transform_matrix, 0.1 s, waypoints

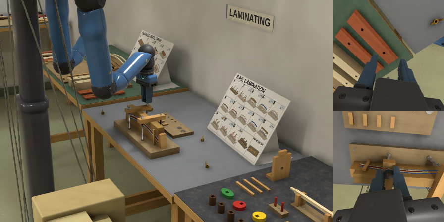R 398 -30 163, 0 0 -100, 26 -97 0, 22. L 337 431 197, 8 6 -99, -78 -62 -10, 44. Base. Camera -539 -1961 935, 44 82 -36, 88 -47 1
right matrix: 0.965 0.261 0.000 0.398 0.261 -0.965 0.001 -0.030 0.000 -0.001 -1.000 0.163; gripper: 0.022
left matrix: 0.619 -0.781 0.079 0.337 -0.785 -0.616 0.061 0.431 0.001 -0.100 -0.995 0.197; gripper: 0.044
base: 0.000 0.000 0.000

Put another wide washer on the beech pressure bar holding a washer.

right matrix: 0.965 0.262 -0.004 0.398 0.262 -0.965 -0.001 -0.030 -0.004 0.000 -1.000 0.153; gripper: 0.019
left matrix: 0.616 -0.784 0.077 0.337 -0.788 -0.612 0.063 0.431 -0.002 -0.100 -0.995 0.196
base: 0.001 -0.001 0.000
